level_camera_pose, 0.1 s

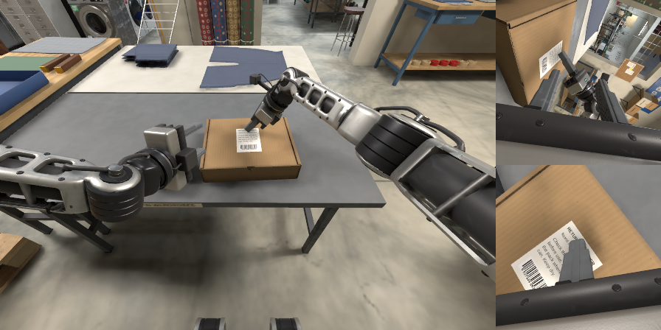R 4 398 526, -54 82 20, 35 0 94, 0. L -112 287 335, 30 32 90, -2 -94 34, 50. Base. Head 0 48. Camera 479, 0 74 67, 100 0 0
R501599382446582520535500594000 L472572334530532590498406534050 B500500500 E500500

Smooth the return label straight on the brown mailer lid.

R501599382447582521537500593000 L471572334
